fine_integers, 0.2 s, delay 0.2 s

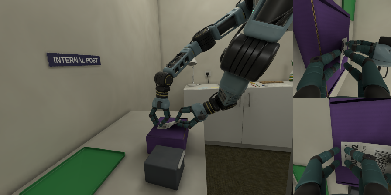R 512 10 102, 17 1 -99, -98 -4 -17, 10, tips 19 -14 131, 19 13 131, -19 13 131, -19 -14 131. L 411 5 116, 89 4 -45, 45 2 89, 7, tips 19 12 130, 19 -11 131, -19 -11 131, -19 12 131. Base. Camera 286 673 382, 38 -90 -20, -92 -37 -9
51156,967,10212,-21739,20859,-1747,1040,1857,-1364,13132,1857,1295,13078,-1857,1336,13086,-1857,-1404,13094,41113,492,11571,15201,15815,9750,687,1850,1206,13009,1857,-1101,13055,-1857,-1129,13069,-1857,1171,13103,0,0,0

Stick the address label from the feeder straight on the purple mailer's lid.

51199,977,9826,-21695,20881,-1804,1539,1857,-1375,13137,1857,1746,13278,-1857,1634,13277,-1857,-1396,13098,40834,521,11704,15207,15821,9740,621,1850,1194,13005,1857,-1048,13038,-1857,-1166,13062,-1857,1155,13109,19,23,1
